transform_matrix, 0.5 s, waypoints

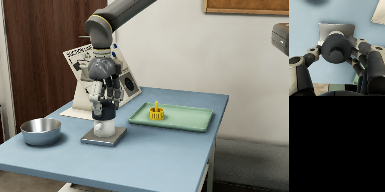R 746 117 966, 0 -1 -100, -19 -98 1, 75, tips 0 -51 176, 30 36 178, 0 47 178, -30 37 178. Base. Camera 495 1315 1394, 9 -95 -31, -100 -9 1
matrix: 0.982 -0.188 -0.002 0.746 -0.188 -0.982 -0.008 0.117 -0.001 0.008 -1.000 0.966; gripper: 0.075; thumb: 0.000 -0.051 0.176; index: 0.030 0.036 0.178; middle: 0.000 0.047 0.178; ring: -0.030 0.037 0.178
base: 0.000 0.000 0.000

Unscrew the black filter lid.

matrix: 0.625 0.781 -0.008 0.748 0.781 -0.625 0.000 0.118 -0.005 -0.006 -1.000 0.966; gripper: 0.060; thumb: 0.000 -0.024 0.171; index: 0.030 0.022 0.175; middle: 0.000 0.030 0.176; ring: -0.030 0.021 0.175
